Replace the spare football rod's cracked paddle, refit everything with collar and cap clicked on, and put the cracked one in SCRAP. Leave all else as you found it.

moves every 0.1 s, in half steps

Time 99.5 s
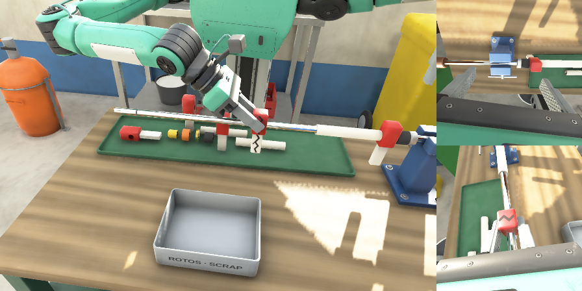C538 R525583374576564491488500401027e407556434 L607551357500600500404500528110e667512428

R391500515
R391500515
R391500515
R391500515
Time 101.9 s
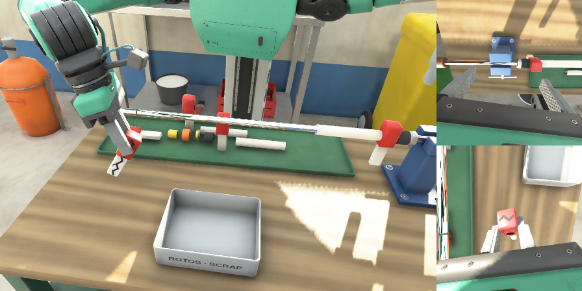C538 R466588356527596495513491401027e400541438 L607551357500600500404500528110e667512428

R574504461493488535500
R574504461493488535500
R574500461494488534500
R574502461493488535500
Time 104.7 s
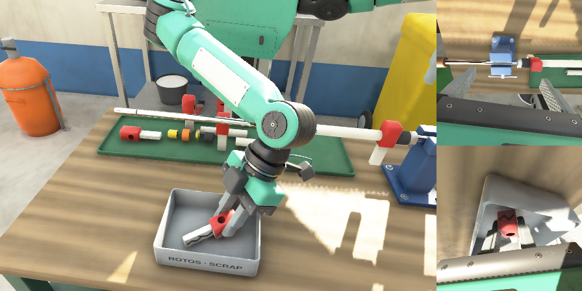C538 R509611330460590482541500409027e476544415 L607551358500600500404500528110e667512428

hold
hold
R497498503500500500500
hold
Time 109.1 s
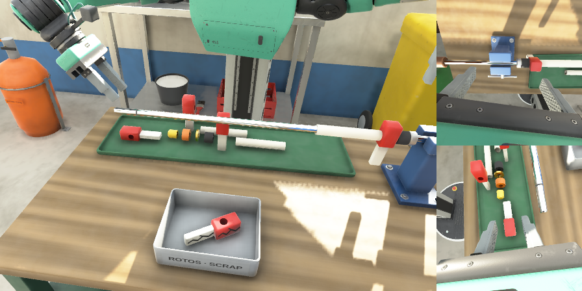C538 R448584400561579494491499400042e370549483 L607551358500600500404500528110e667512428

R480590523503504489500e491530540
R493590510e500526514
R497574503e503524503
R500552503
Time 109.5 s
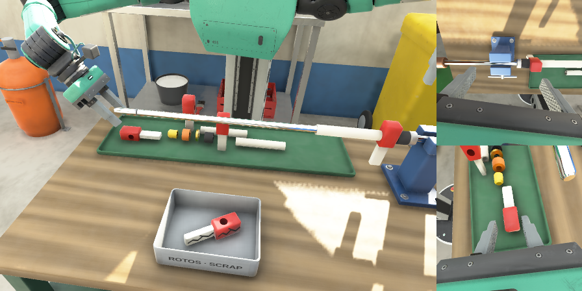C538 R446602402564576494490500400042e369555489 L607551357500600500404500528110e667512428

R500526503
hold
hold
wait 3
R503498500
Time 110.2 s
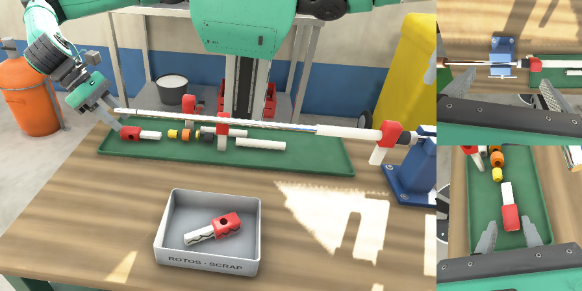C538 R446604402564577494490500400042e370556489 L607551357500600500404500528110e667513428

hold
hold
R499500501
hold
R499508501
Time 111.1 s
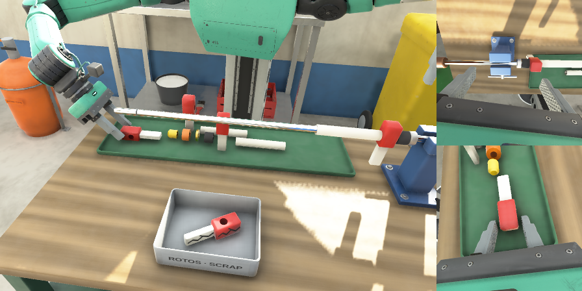C538 R446611401564577494491500400042e370559488 L607551357500600500404500528110e667513428

R500512503
hold
hold
R500498503500500500460
R499498501500500500460
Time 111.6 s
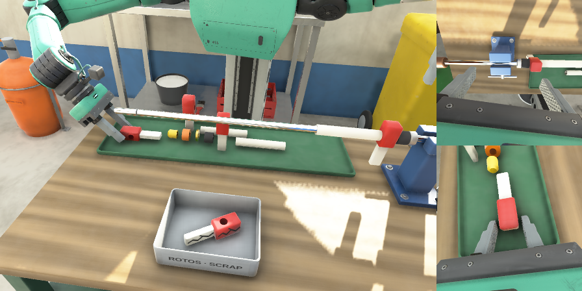C538 R446612401564577494490500400034e370560488 L607551357500600500404500528110e667513428

R499498501500500500466
hold
hold
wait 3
R500480500497498503500
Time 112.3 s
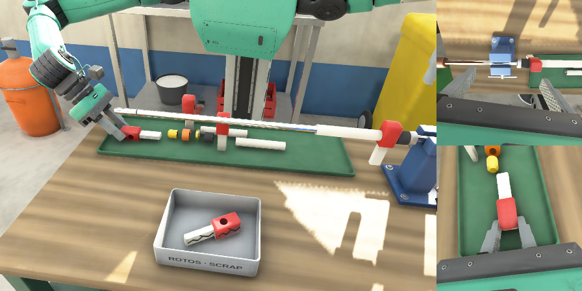C538 R446611401564577494491500400029e370560488 L607551357500600500404500528110e667513428

R500464500493494507500
R497462497487488513500
R496468496484484518500
R496474493483480520500
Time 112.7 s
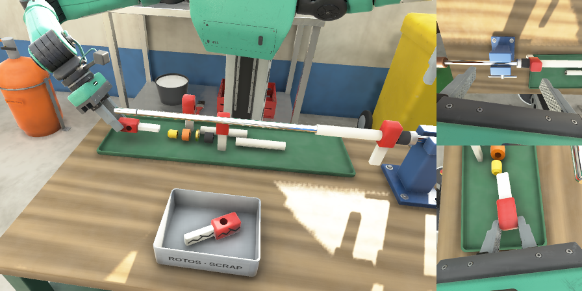C538 R446604400555583492501490401029e370556487 L607551358500600500404500528110e667513428

R494478491480478523500
R493482493479478524500
R493484493482480524500
R494484491482480524500e503480483
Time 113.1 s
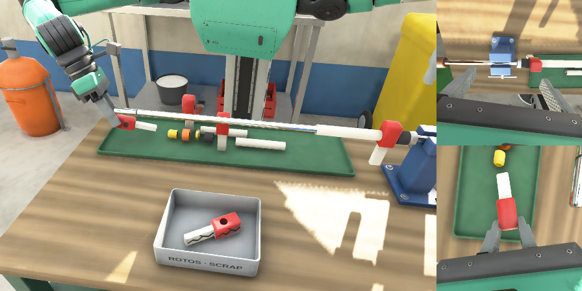C538 R444600398541590488521478405029e371553484 L607551358500600500404500528110e667513428

R494482491480478523500
R494482491480478523500
R494482491480480525500
R493482490480480525500
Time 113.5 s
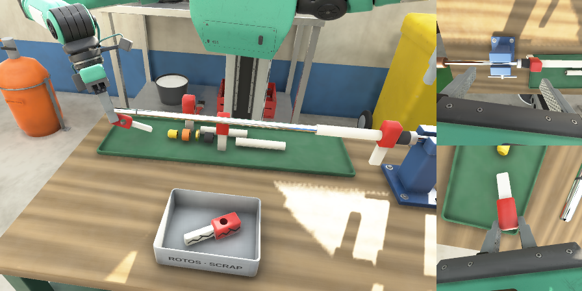C538 R443597395526594479541470414029e371549481 L607551357500600500404500528110e667512428

R494482491480478523500
R494482491480478523500
R494482491480480523500
R494480489480480523500
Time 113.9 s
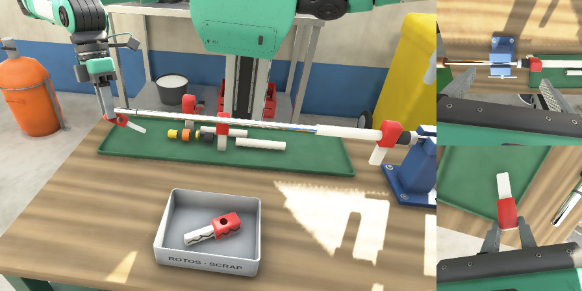C538 R441593393514594468560467427029e371547480 L607551357500600500404500528110e667512428

R496480490480478525500
R494480491482478524500
R496480490480478523500
R496480490479480524500
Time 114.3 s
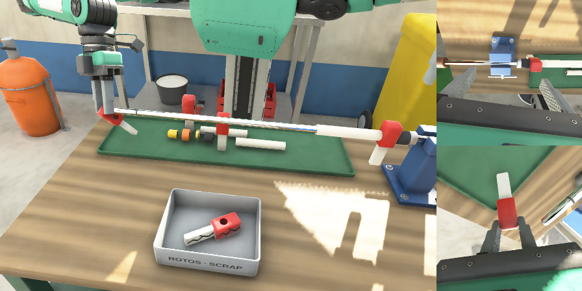C538 R440589390503590456577470443029e371545479 L607551357500600500404500528110e667512428

R496480490479480524500
R496478490480478523500
R496478490482478524500
R496478490482480524500
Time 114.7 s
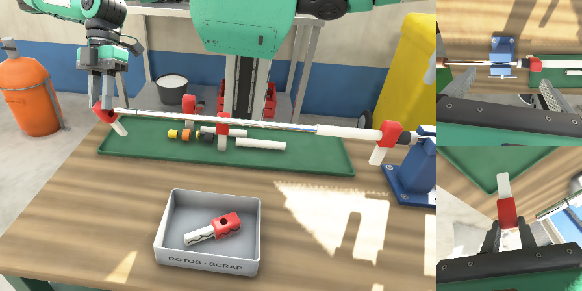C538 R440585387495582443590478461029e371544479 L607551357500600500404500528110e667512428

R496478490479480524500
R497478492479480524500e497490506
R497478492480478523500
R500478492482480521500
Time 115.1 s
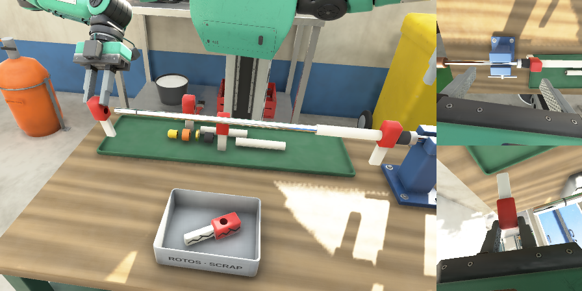C538 R439580385491571430597491479029e370542481 L607551357500600500404500528110e667512428

R504480493483482520500
R511486494487486516500
R517490494491492508500
R513494499496496504500
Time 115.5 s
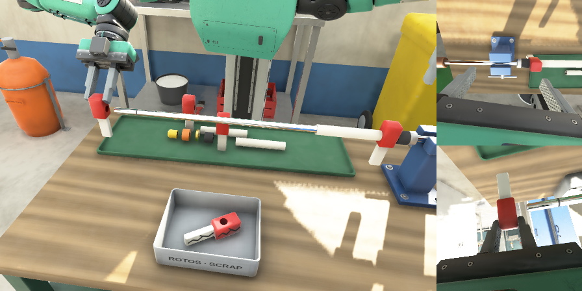C538 R442578383491564424599499488029e371542480 L607551357500600500404500528110e667512428

hold
hold
hold
hold
R508500500500502500500
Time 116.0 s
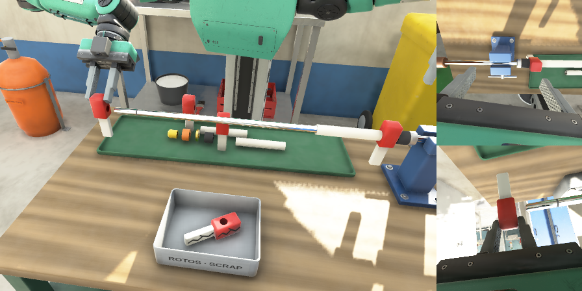C538 R442578383491564424599500488029e371542480 L607551357500600500404500528110e667512428

R518500499
R523500500500502503500
R525498500
R535498499500500500500
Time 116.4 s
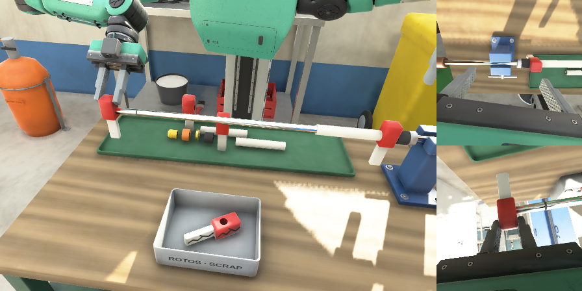C538 R448578382489564424599501487029e373543474 L607551357500600500404500528110e667512428

R545498497
R550498496
R545498497
R525498500
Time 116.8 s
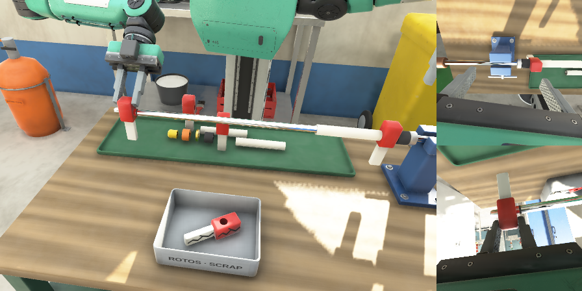C538 R458578381490564424599501487029e378543464 L607551357500600500404500528110e667512428

R508498503
hold
hold
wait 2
R497498503
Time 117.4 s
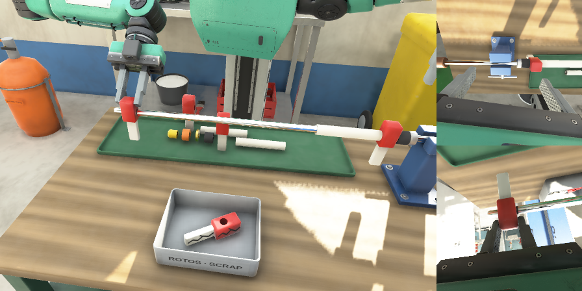C538 R458578381490564424599501487029e379544462 L607551357500600500404500528110e667512428

hold
hold
hold
R499498504500500500510
R499498504500500500509
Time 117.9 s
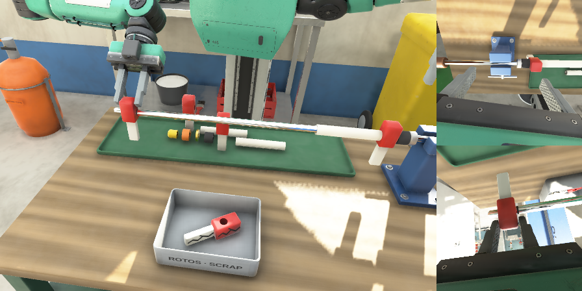C538 R458578381490564424599501487039e379544463 L607551357500600500404500528110e667512428

hold
R499500501
hold
hold
hold
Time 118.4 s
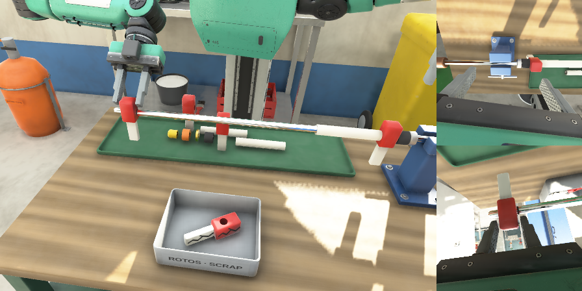C538 R458578381490564424599501487038e379544463 L607551357500600500404500528110e667512428

R504484518500502500500
R511474534500504497500
R524480533504512493500
R538492524509518489500
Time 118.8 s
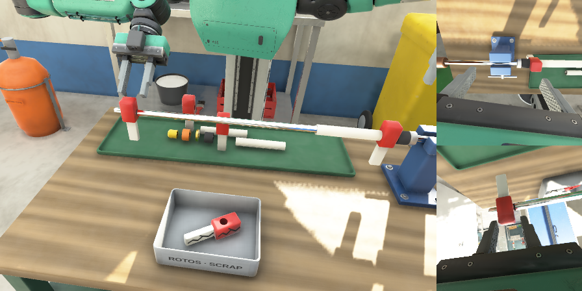C538 R460575386488565425598498483038e380542460 L607551358500600500404500528110e667512428

R548504514511524486500
R554510509513530484500
R555512507513530484500
R557512509513530484500e565506435
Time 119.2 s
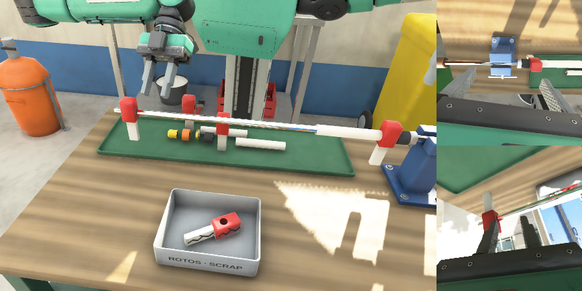C538 R472577388481574435592490462038e392544445 L607551357500600500404500528110e667512428

R557510509511530483500e565484441
R557512509511530483500e561464448
R557512509513530484500e561456454 Le497496497
R558510510513530484500e562450458
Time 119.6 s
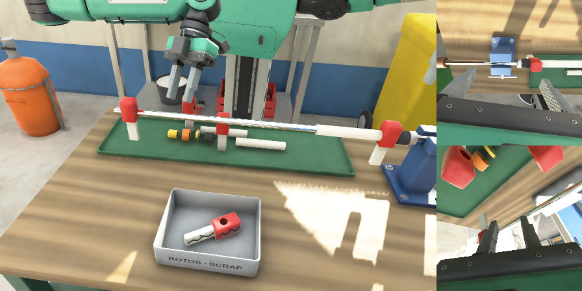C538 R485579389477582447579484441038e406537433 L607551357500600500404500528110e667512428

R558512510513530484500e560454463
R557508509511530483500e555454470
R558510510511530483500e557470472
R558512510513530482500e558498473
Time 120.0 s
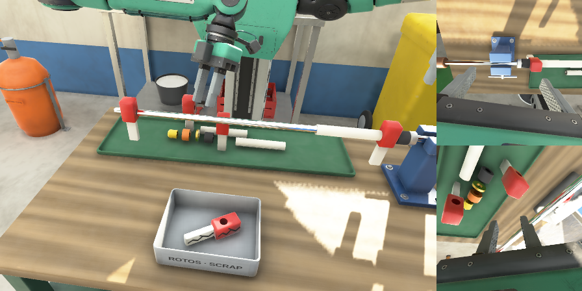C538 R498582391476589461561482422038e419528425 L607551357500600500404500528110e667512428

R559512509513530482500e552508476
R559510509511530483500e555492479
R558508510513528484500e550496482
R558510510511530483500
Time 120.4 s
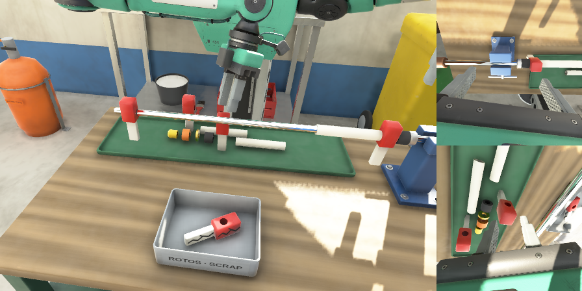C538 R512585392480595475539484409038e431528420 L607551357500600500404500528110e667512428

R559512509513530482500
R561510507511528483500
R562510509511530483500
R561512510511530483500
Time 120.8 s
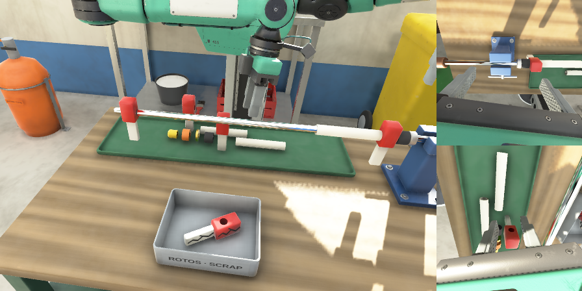C538 R526588393488599488514490402038e440534417 L607551357500600500404500528110e667512428

R559520509513530484500
R559530509513528484500
R551550506509524486500
R535568504506518489500
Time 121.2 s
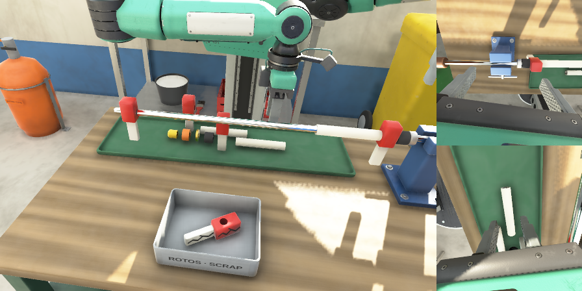C538 R539595394497600498492498400038e448542415 L607551357500600500404500528110e667512428

R518566504503510494500
R503550503
R499526501
hold
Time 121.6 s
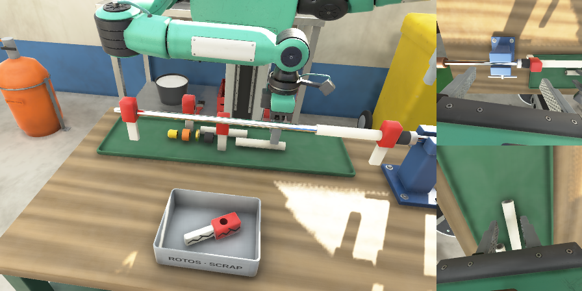C538 R541606394500600500488500401038e450549416 L607551357500600500404500528110e667512428

hold
hold
hold
R499510501
R499524501
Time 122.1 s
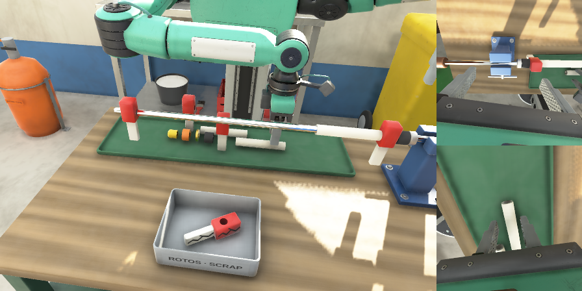C538 R541607394500600500488500401038e450550416 L607551357500600500404500528110e667512428

R497528500
R499524499
R499514501
hold
